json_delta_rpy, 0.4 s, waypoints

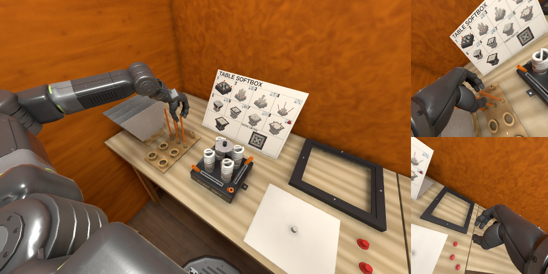R 426 -263 1141, 0 0 -100, 96 -27 0, 20, tips 15 29 124, 24 64 125, 6 64 125, -10 40 66, -21 40 59. L 467 396 997, 0 0 -100, -100 9 0, 20, tips 15 -29 125, 23 -64 125, 6 -64 125, -10 -40 66, -21 -39 59. Base. Head 30 43. Camera 79 42 1395, 60 37 -71, 50 -86 -2

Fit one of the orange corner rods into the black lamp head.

{"right": {"position": {"x": -0.1, "y": 0.4, "z": 0.1}, "rotation": {"roll": 0.6, "pitch": 0.4, "yaw": -0.1}, "grip": 0.20, "thumb": {"thumb_x": 0.0, "thumb_y": 0.1, "thumb_z": 0.0}, "index": {"index_x": -0.9, "index_y": -0.7, "index_z": 0.1}, "ring": {"ring_x": -0.1, "ring_y": 0.0, "ring_z": -0.2}, "little": {"little_x": -0.4, "little_y": 0.1, "little_z": -0.8}}, "left": {"position": {"x": 0.0, "y": -0.2, "z": -6.5}, "thumb": {"thumb_x": 0.2, "thumb_y": -0.3, "thumb_z": 0.3}, "index": {"index_x": 0.0, "index_y": 0.2, "index_z": 0.0}, "middle": {"middle_x": 0.0, "middle_y": 0.2, "middle_z": -0.1}, "ring": {"ring_x": -0.1, "ring_y": -0.1, "ring_z": 0.4}, "little": {"little_x": 0.2, "little_y": 0.0, "little_z": 0.0}}, "base": {"forward": 0.1, "left": -0.3, "turn_left": -0.1}}
